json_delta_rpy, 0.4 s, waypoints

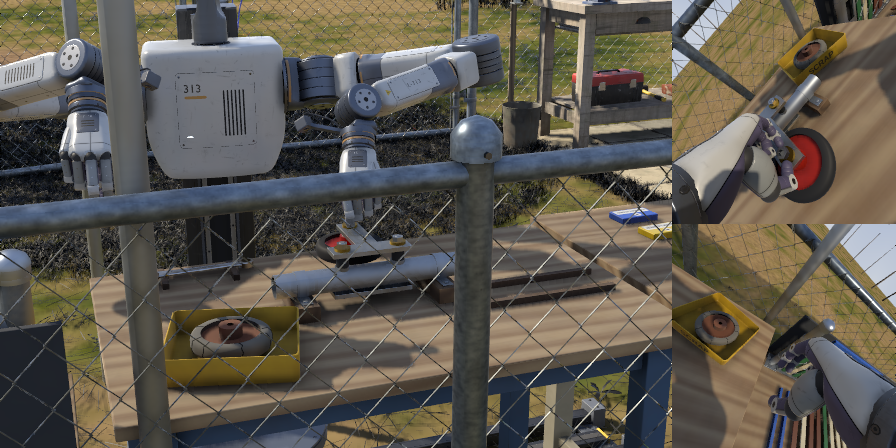R 609 -205 223, 0 0 -100, 100 0 0, 45, tips 15 17 124, 24 76 126, 6 77 125, -10 40 66, -21 39 59. L 467 214 102, -1 0 -100, -98 19 1, 11, tips 18 -28 107, 18 -66 108, 7 -43 74, -10 -40 66, -21 -39 60. Base. Camera 2090 -86 651, -94 16 -31, 17 98 -2

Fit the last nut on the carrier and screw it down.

{"right": {"position": {"x": 0.1, "y": -0.3, "z": -0.3}, "grip": 0.46, "thumb": {"thumb_x": 0.1, "thumb_y": 0.1, "thumb_z": 0.0}, "index": {"index_x": 0.0, "index_y": -0.1, "index_z": 0.0}, "middle": {"middle_x": 0.0, "middle_y": -0.1, "middle_z": 0.0}, "ring": {"ring_x": 0.0, "ring_y": 0.1, "ring_z": -0.8}, "little": {"little_x": 0.2, "little_y": 0.1, "little_z": -0.8}}, "left": {"position": {"x": -1.1, "y": -0.6, "z": -0.1}, "rotation": {"roll": 0.0, "pitch": -0.2, "yaw": 54.9}, "thumb": {"thumb_x": 0.4, "thumb_y": -0.1, "thumb_z": 0.0}, "index": {"index_x": 0.0, "index_y": 0.6, "index_z": 0.1}, "middle": {"middle_x": 0.0, "middle_y": -0.2, "middle_z": -0.6}, "ring": {"ring_x": -0.1, "ring_y": 0.1, "ring_z": -0.6}, "little": {"little_x": 0.3, "little_y": 0.0, "little_z": 0.1}}}
